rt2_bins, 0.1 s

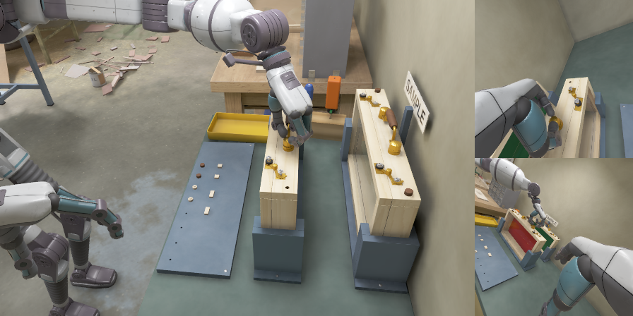R 619 -516 348, 25 15 -96, 84 46 30, 119, tips 21 -14 152, 30 130 154, 6 130 155. L 933 -111 271, 1 1 -100, -67 74 1, 4, tips 24 -41 134, 26 -75 136, 9 -54 92. Base. Camera 952 -829 783, -16 77 -62, 99 15 -6

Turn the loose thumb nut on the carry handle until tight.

0 128 128 128 128 128 128 0 128 128 128 128 128 128 128 128 128 127 128 130 127 128 139 250 128 128 128 128 128 128 128 128 128 128 128 128
